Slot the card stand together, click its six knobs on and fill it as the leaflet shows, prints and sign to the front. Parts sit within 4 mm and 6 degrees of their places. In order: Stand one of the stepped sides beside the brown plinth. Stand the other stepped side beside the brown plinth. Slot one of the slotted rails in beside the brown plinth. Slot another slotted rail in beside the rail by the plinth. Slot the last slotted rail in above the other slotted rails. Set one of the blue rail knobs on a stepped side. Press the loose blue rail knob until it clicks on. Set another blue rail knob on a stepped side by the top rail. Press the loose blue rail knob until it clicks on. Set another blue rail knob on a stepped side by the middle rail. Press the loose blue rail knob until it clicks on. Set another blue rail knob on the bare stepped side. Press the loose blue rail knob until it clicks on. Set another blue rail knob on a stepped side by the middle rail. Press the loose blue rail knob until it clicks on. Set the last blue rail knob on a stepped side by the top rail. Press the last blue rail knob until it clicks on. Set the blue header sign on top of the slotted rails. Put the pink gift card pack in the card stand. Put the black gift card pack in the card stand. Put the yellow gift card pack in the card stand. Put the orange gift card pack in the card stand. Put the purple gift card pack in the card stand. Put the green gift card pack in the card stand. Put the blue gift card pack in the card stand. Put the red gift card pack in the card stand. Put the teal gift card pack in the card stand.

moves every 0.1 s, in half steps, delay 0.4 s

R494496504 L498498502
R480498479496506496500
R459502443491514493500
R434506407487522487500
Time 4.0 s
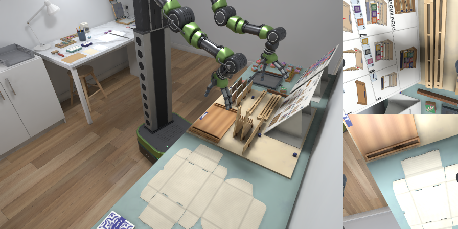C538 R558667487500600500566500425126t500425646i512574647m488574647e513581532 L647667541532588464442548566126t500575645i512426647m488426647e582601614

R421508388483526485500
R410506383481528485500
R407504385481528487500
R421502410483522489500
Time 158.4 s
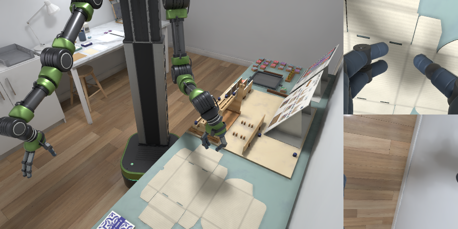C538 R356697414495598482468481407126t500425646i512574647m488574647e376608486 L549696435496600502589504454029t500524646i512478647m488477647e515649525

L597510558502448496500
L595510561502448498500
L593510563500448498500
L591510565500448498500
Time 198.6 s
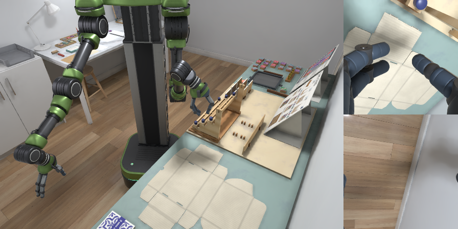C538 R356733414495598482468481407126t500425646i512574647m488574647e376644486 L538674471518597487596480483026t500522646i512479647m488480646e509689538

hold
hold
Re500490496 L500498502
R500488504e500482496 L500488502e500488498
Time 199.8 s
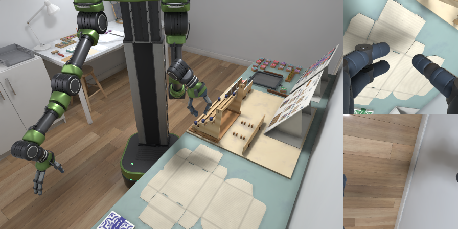C538 R356726414495598482468481407126t500425646i512574647m488574647e376640486 L535669467518597484597480484026t500522646i512479647m488480646e508683538

hold
hold
hold
B499500500
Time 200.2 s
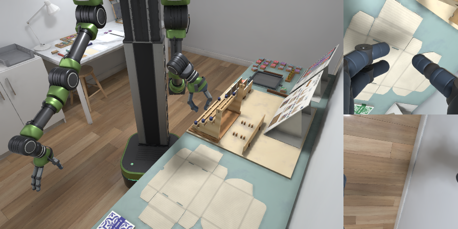C538 R357721414495598482468481407126t500425646i512574647m488574647e376632486 L535664467518597484597480484026t500522646i512479647m488480646e508676538

B494502500
B484506500
B474509500
L505498510 B465512500
B456515501
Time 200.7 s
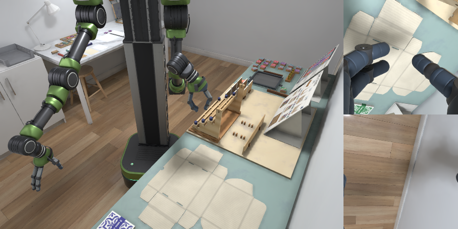C538 R357721414495598482468481407126t500425646i512574647m488574647e376631486 L535664467518597484597480484026t500522646i512479647m488480646e508676538

B449518501
B443520501
B439521500
B436522500
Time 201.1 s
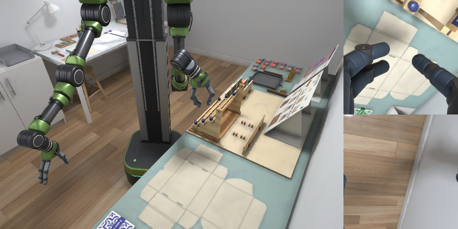C538 R362721425495598482468481407126t500425646i512574647m488574647e380632495 L541663479518597484597480484026t500522646i512479647m488480646e512676548

B435523500
B435523501
B437522501
B440521501
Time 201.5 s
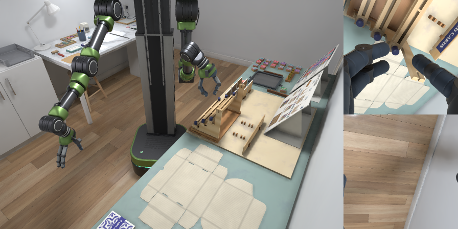C538 R373721449495598482468481407126t500425646i512574647m488574647e391632518 L552664502518597484597480484026t500522646i512479647m488480646e523676571

B445519500
B451517500
B458514500
B467512501
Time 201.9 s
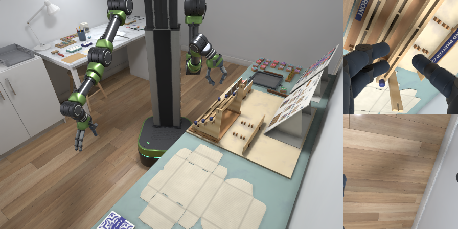C538 R386721475495598482469481407126t500425646i512574647m488574647e403631544 L565664529518597484597480484026t500522646i512479647m488480646e535676597

B477508501
B486505500
R498502498
hold
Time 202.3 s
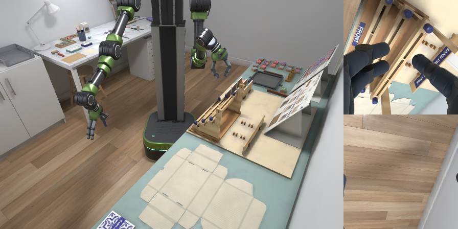C538 R395720495495598481469481407126t500425646i512574647m488574647e413631564 L573664548518597484597480484026t500522646i512479647m488480646e545676617

hold
hold
hold
hold
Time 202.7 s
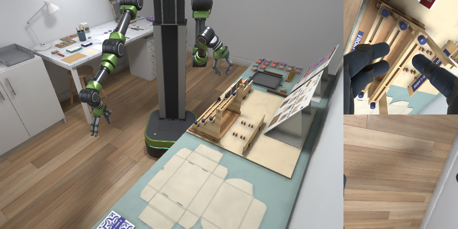C538 R397721499495598482469481407126t500425646i512574647m488574647e416631571 L576664553518597484597480484026t500522646i512479647m488480646e548676624

hold
hold
hold
L514502477502504502500t500499500i500501500
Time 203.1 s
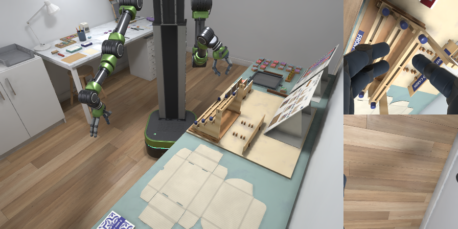C538 R397721499495598482469481407126t500425646i512574647m488574647e416631570 L575664553518597484597480484026t500522646i512479647m488480646e548676624

L528508452502508504500t500496499i500504499m500502500
L546522422504514506500t500496500i500504500
L556540403507518507500t500497499i500502499
L564552393507520507500t500494498i500504499m500504499
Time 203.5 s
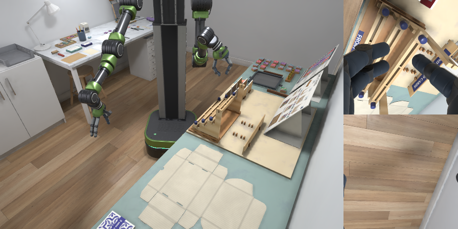C538 R397721499495598482469481407126t500425646i512574647m488574647e416631570 L576664553518597484597480484026t500522646i512479647m488480646e548676624

L565560386507520507500t500499500i500501500m500501500
L565564386507522507500t500497499i500503499m500502499
L565566386506522506500t500502502i500499501m500500501
L565566386506522506500t500502501
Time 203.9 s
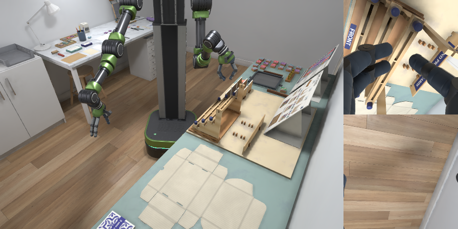C538 R397721499495598482469481407126t500425646i512574647m488574647e416631570 L582668541514598486596483476019t500518645i512482646m488481646e550674617

L565566386506522506500
L563568385506522506500
L563568387506522506500
L563568387508520505500
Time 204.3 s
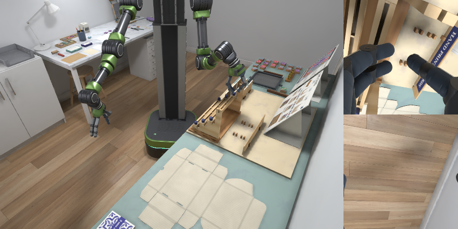C538 R397721499495598482469481407126t500425646i512574647m488574647e416631571 L592678523508599490593489465016t500516645i512484646m488483646e554671607

L561568389508520505500
L558568395506520504500
L551566408504518504500
L540558429504514502500
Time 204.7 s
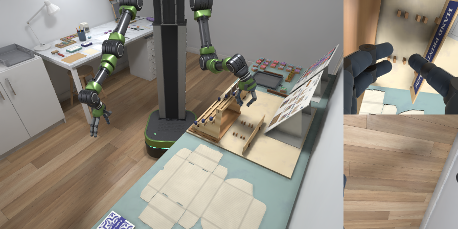C538 R397721499495598482469481407126t500425646i512574647m488574647e416631571 L602689505504600494589494454018t500518645i512483647m488483647e560666595

L528550450502510502500
L516532471
L507518487
hold
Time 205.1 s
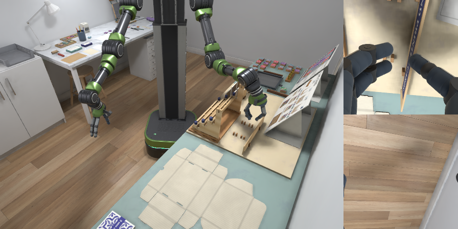C538 R397721499495598482469481407126t500425646i512574647m488574647e416631571 L611699488501600499583499445018t500518645i512483647m488483647e567655581

hold
hold
hold
L498514500500502500500
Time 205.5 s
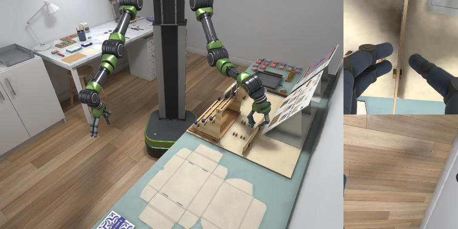C538 R397721499495598482469481407126t500425646i512574647m488574647e416631571 L614705483500600500582500442018t500518645i512483647m488483647e570649575

L496532500
L496544502
L498544502
L498538502
L498528502
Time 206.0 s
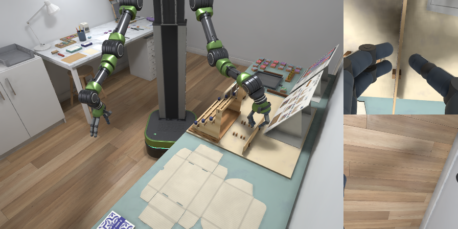C538 R397721499495598482469481407126t500425646i512574647m488574647e416631571 L614706483500600500582500442018t500518645i512483647m488483647e570649575

L498518502
hold
hold
hold
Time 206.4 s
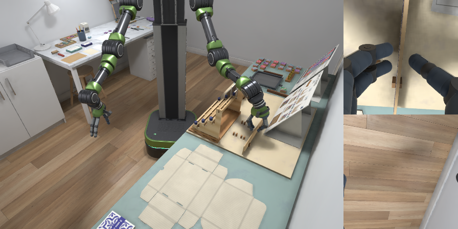C538 R397721499495598482469481407126t500425646i512574647m488574647e416631571 L614713483500600500581500441018t500518645i512483647m488483647e570649575

hold
hold
hold
L498496504
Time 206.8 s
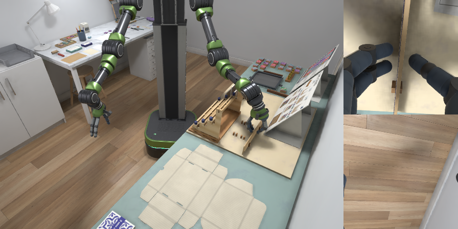C538 R397721499495598482469481407126t500425646i512574647m488574647e416631571 L613715483500600500581500441018t500518645i512483647m488483647e570648574

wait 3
Lt500496500i500505500m500505500
Lt500495500
Lt500495500i500506500m500506500
Lt500495500i500506500m500506500
Lt500495500i500506500m500506500
Lt500495500i500506500m500506500
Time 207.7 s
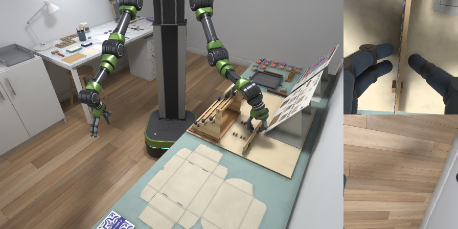C538 R397721499495598482469481407126t500425646i512574647m488574647e416631571 L613715483500600500581500441015t500516645i512485647m488485647e570649575

L500492504t500495500i500506500m500506500
L500466504t500496498i500503498m500503498
L498434504500500498500t500490495i500508496m500508496
L496396504t500484491i500512493m500512493
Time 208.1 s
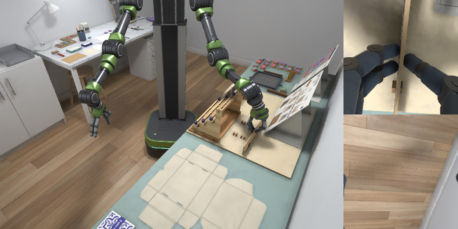C538 R397721499495598482469481407126t500425646i512574647m488574647e416631571 L613715483500600500581500441002t500511646i512491647m488491647e570649575

L491368507498500498500t500484491i500513493
L483354513498500496500t500484492i500514494m500513494
L472350520496500494500m500514494
L454358532493500489500t500486493
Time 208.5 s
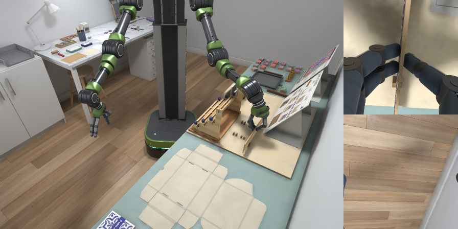C538 R397721499495598482469481407126t500425646i512574647m488574647e416631571 L613710483500600500581499442000t500509645i512493647m488493647e570649575

L435368543489500485500i500515493
L414386559486500481500
L399402570484500477500
L388416577482500475500
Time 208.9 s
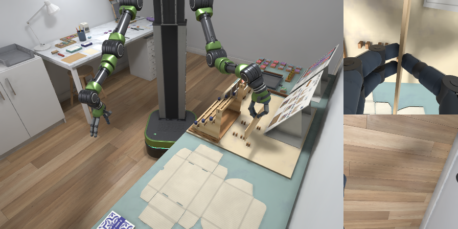C538 R397721499495598482469481407126t500425646i512574647m488574647e416631571 L611688485503600498581496442000t500508644i512492647m488492647e569651577

L384424579482500473500
L388432577482500473500
L395444573484498475500
L416470559486498479500
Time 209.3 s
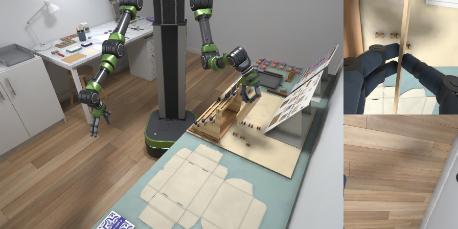C538 R397721499495598482469481407126t500425646i512574647m488574647e416631571 L598670493514599489580483442000t500508644i512492647m488492647e561657582

L439494543491498485500
L464506527
L481506514498500496500
hold
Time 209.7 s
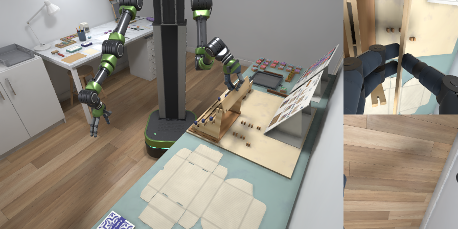C538 R397721499495598482469481407126t500425646i512574647m488574647e416631571 L581659504527594480576466445000t500508644i512492647m488492647e551665593

hold
hold
hold
Lt500486494m500515493
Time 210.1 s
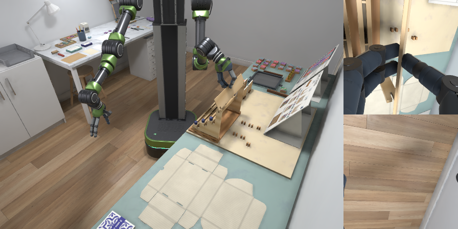C538 R397721499495598482469481407126t500425646i512574647m488574647e416631571 L575660508532592477575460447000t500508644i512492647m488492647e547668599

L502500502
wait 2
L502496502504500506500
L502494502509498509500
L502496502509498509500
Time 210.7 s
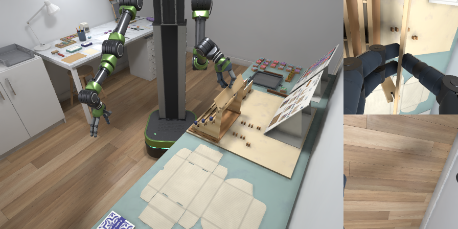C538 R397721499495598482469481407126t500425646i512574647m488574647e416631571 L575660508532592477575460446000t500508645i512493647m488493647e546668599

L502504500
L500508502
L498508504
hold
